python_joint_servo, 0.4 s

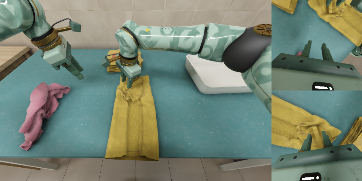R joints 115 5 -99 77 -109 91 96, 577 42 72, 7 12 -99, 80 59 13, 35. L joints 106 52 -72 107 132 -112 22, 546 215 157, 13 -23 -96, -94 -35 -5, 35. Torso joints 169. Base. Head 0 49. Camera 226 0 417, 66 0 -75, 0 -100 0
right.servo_j([2.008, 0.094, -1.725, 1.336, -1.900, 1.587, 1.683])
right.gripper.move(0.035)
left.servo_j([1.855, 0.914, -1.251, 1.870, 2.311, -1.954, 0.388])
left.gripper.move(0.035)
torso.move(0.169)
base.move(0.000, 0.000, 0.000)
head.move(-0.001, 0.851)

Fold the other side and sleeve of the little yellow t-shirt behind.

right.servo_j([1.976, 0.092, -1.736, 1.337, -1.917, 1.559, 1.700])
right.gripper.move(0.030)
head.move(-0.002, 0.851)
